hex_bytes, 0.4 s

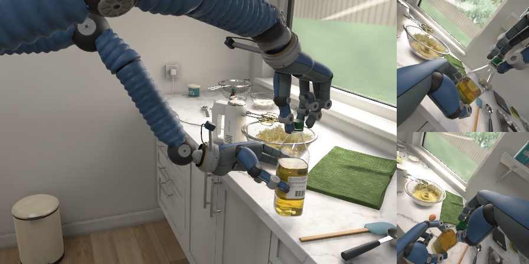R 273 303 962, 11 99 8, 80 -14 59, 36, tips 26 43 198, 42 105 200, 11 106 200, -18 65 106. L 265 476 967, 80 34 -49, -52 0 -86, 78, tips 26 -23 197, 42 -126 200, 11 -128 199, -19 -69 90. Camera 580, 1 33 94, 100 -2 0

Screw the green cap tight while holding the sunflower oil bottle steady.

80B80080D80C7B5A76D0B8047EA80180179780280A79A8018008008007FF7FE7FE801800800958800800800800800800800800800800800800
